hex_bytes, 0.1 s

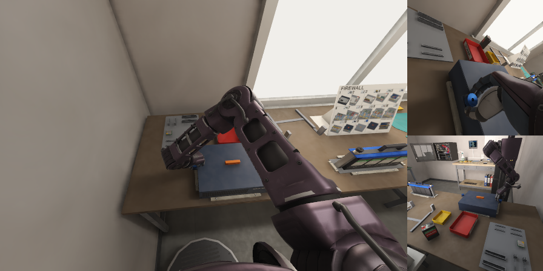R -40 566 329, 0 100 0, 72 0 70, 27, tips 13 20 104, 20 60 105, 5 60 106, -8 34 53, -18 33 48. Base. Head -12 48. Camera 668, 0 74 67, 100 0 0

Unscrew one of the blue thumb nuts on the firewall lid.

80D7FB8067F68039D5AA380080080080080080080080080080080280F800800800800800800800800
